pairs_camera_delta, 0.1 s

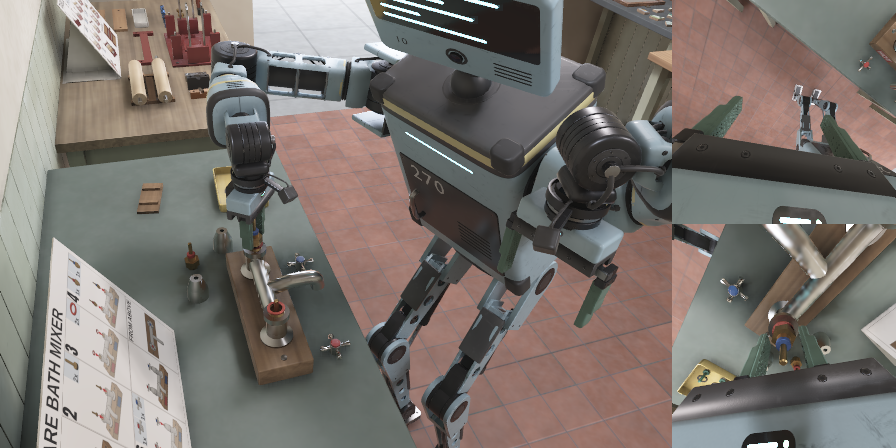R -161 23 1122, -5 79 62, -31 57 -76, 41. L 267 83 741, -5 79 62, -62 -51 60, 110. Base. Camera 850, 5 -79 -62

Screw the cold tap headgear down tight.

R: position x=+0 y=+0 z=-1 rotation rx=+1.2 ry=-20.6 rz=-15.9 | L: position x=+0 y=+0 z=+0 | base forward=+0 left=+0 turn_left=+0.0
